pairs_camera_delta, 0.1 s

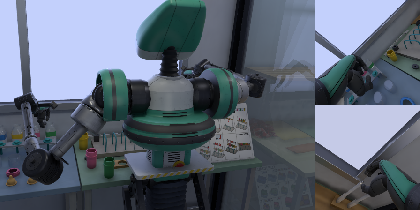R 168 -109 1798, -15 82 55, -29 -57 77, 32, tips 15 24 124, 23 71 125, 6 70 125, -10 40 66, -21 39 60. L -502 83 1368, -6 81 58, -2 58 -81, 6, tips 18 -32 106, 18 -63 108, 7 -43 74, -10 -40 66, -21 -39 60. Base. Camera 724, 6 -95 -31

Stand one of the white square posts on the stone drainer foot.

R: position x=-1 y=+2 z=+1 grip=+1 thumb thumb_x=+0 thumb_y=+0 thumb_z=+0 index index_x=+0 index_y=+0 index_z=+0 middle middle_x=+0 middle_y=+0 middle_z=+0 little little_x=+0 little_y=+0 little_z=+0 | L: position x=+0 y=+0 z=+0 thumb thumb_x=+0 thumb_y=+0 thumb_z=+0 index index_x=+0 index_y=+1 index_z=+0 middle middle_x=+0 middle_y=+0 middle_z=+0 ring ring_x=+0 ring_y=+0 ring_z=+0 little little_x=+0 little_y=+0 little_z=+0 | base forward=+0 left=+0 turn_left=+0.0
